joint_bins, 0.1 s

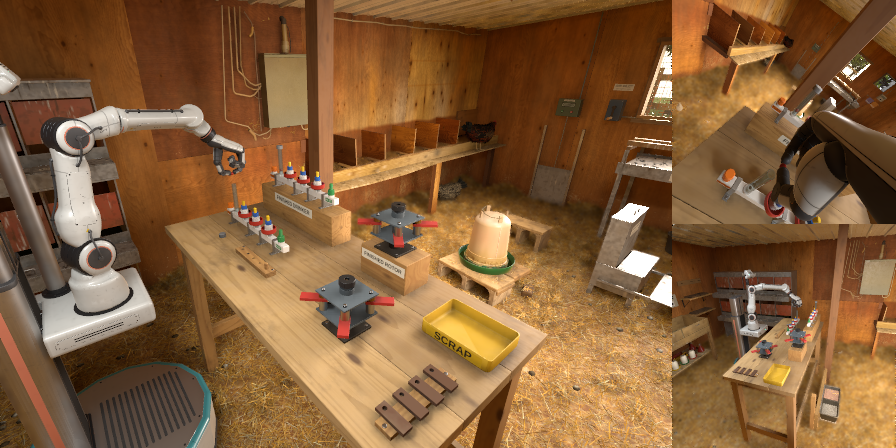R joints -21 0 95 -32 56 12, 626 192 1093, 5 0 -100, 100 3 5, 0, tips 24 51 154, 26 80 157, 9 62 96, -14 59 85, -31 57 77. Torso joints 402. Base. Camera 76 -1236 1522, 56 72 -41, 79 -61 0

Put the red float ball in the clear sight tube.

128 128 133 129 122 131 0 128 128 128 128 128 128 128 128 128 128 128 128 128 128 128 128 128 128 128
